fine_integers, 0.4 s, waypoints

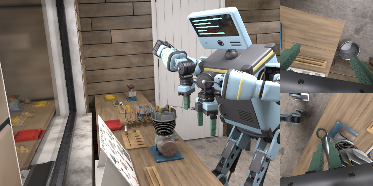R 392 -48 280, -2 -1 -100, 92 39 -3, 12. L 505 206 265, 0 -1 -100, 34 94 -1, 110. Base. Camera 1253 959 672, -49 -84 -23, -86 51 -6
39175,-4825,28047,-17322,-26083,363,1199,50530,20590,26488,5366,30914,-145,11000,0,0,0

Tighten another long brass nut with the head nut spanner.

40758,-3966,28145,-18451,-25436,-136,23,50688,20761,26366,5369,30928,-175,11000,-1,-3,-2
